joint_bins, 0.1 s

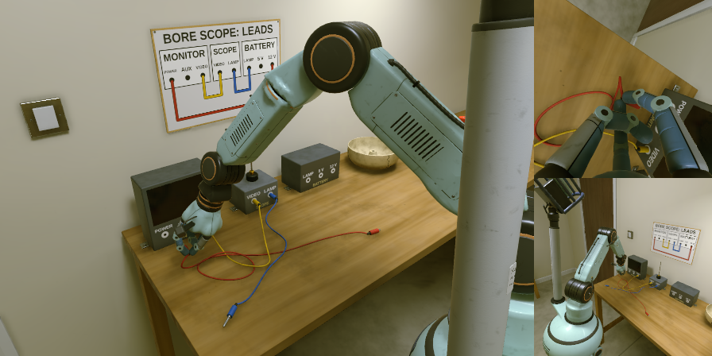R joints -25 37 96 21 19 6, 529 300 65, 26 31 -91, 96 -7 25, 13, tips 0 28 100, 9 2 144, -6 -2 142. Torso joints 271. Base. Camera -180 545 629, 74 -50 -45, -57 -82 -3

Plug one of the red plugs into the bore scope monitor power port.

129 138 109 126 138 124 21 128 128 128 128 128 128 128 128 128 128 128 128 128
